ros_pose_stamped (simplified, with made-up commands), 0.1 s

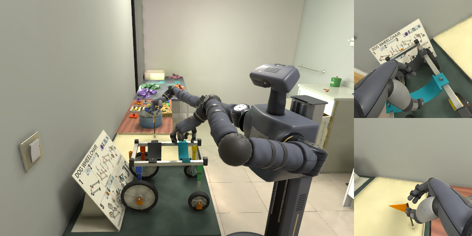R 455 -726 992, 26 59 -77, 95 -30 9, 16, tips 15 31 124, 23 63 126, 6 63 125, -10 40 66, -21 39 60. L 425 -100 1068, -2 -17 -98, -98 19 -1, 58, tips 15 -10 125, 24 -83 125, 7 -83 125, -10 -40 66, -21 -39 59. Base. Camera 697 804 1523, -24 -91 -35, -97 25 1
right_pose: {position: {x: 0.4548, y: -0.7260, z: 0.9922}, orientation: {x: -0.750, y: -0.567, z: -0.298, w: 0.166}}
right_gripper: {position: 0.0164}
right_thumb: {thumb_x: 0.0153, thumb_y: 0.0313, thumb_z: 0.1245}
right_index: {index_x: 0.0235, index_y: 0.0627, index_z: 0.1256}
right_middle: {middle_x: 0.0064, middle_y: 0.0626, middle_z: 0.1253}
right_ring: {ring_x: -0.0098, ring_y: 0.0402, ring_z: 0.0663}
right_little: {little_x: -0.0214, little_y: 0.0395, little_z: 0.0599}
left_pose: {position: {x: 0.4252, y: -0.0998, z: 1.0678}, orientation: {x: 0.634, y: -0.768, z: 0.061, w: 0.064}}
left_gripper: {position: 0.0585}
left_thumb: {thumb_x: 0.0153, thumb_y: -0.0099, thumb_z: 0.1245}
left_index: {index_x: 0.0236, index_y: -0.0833, index_z: 0.1254}
left_middle: {middle_x: 0.0065, middle_y: -0.0834, middle_z: 0.1255}
left_ring: {ring_x: -0.0096, ring_y: -0.0401, ring_z: 0.0661}
left_little: {little_x: -0.0209, little_y: -0.0394, little_z: 0.0594}
base: {forward: 0.0000, left: 0.0000, turn_left: 0.000}

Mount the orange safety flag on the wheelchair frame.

right_pose: {position: {x: 0.4587, y: -0.7170, z: 0.9805}, orientation: {x: -0.750, y: -0.567, z: -0.297, w: 0.166}}
right_gripper: {position: 0.0162}
right_thumb: {thumb_x: 0.0154, thumb_y: 0.0314, thumb_z: 0.1245}
right_index: {index_x: 0.0235, index_y: 0.0628, index_z: 0.1256}
right_middle: {middle_x: 0.0064, middle_y: 0.0622, middle_z: 0.1253}
right_ring: {ring_x: -0.0099, ring_y: 0.0399, ring_z: 0.0668}
right_little: {little_x: -0.0213, little_y: 0.0395, little_z: 0.0600}
left_gripper: {position: 0.0587}
left_thumb: {thumb_x: 0.0153, thumb_y: -0.0098, thumb_z: 0.1245}
left_index: {index_x: 0.0235, index_y: -0.0827, index_z: 0.1254}
left_middle: {middle_x: 0.0065, middle_y: -0.0829, middle_z: 0.1255}
left_ring: {ring_x: -0.0097, ring_y: -0.0400, ring_z: 0.0655}
left_little: {little_x: -0.0207, little_y: -0.0393, little_z: 0.0594}
